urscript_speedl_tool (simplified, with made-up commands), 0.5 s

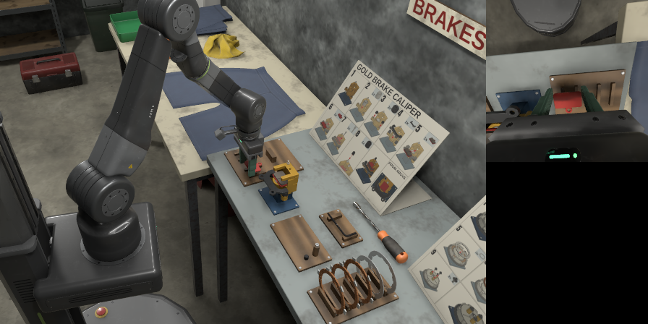R 35 921 1034, 0 100 1, -40 0 92, 55. Base. Camera 970, 2 66 75, 100 -2 0

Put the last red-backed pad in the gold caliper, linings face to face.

speedl(in_tool([0.053, -0.123, -0.110, 0.00, 0.00, 0.00]), a=5)
rq_move(150)
set_base([0.000, 0.000, 0.000])
